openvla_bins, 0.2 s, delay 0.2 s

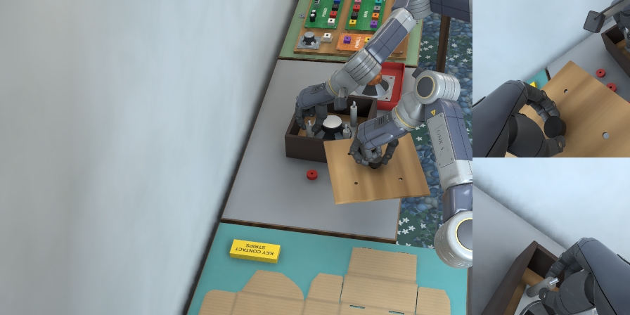R 189 -80 1865, 2 71 71, -95 -21 24, 4, tips 16 34 124, 16 61 125, 7 45 63, -10 42 56, -22 42 51. L 303 3 1580, 10 73 68, 98 4 -19, 24, tips 15 -27 124, 24 -66 125, 7 -66 125, -11 -43 56, -22 -42 51. Base. Camera 1288, -10 -73 -67

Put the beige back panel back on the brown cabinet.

128 128 128 128 128 128 0 127 122 130 127 133 130 128 128 128 128 128 128 128 128 128 128 128 128 128 128 128 25 128 128 128 128 128 128 128 128 128 128 128 128 128 128 128 128 128 128
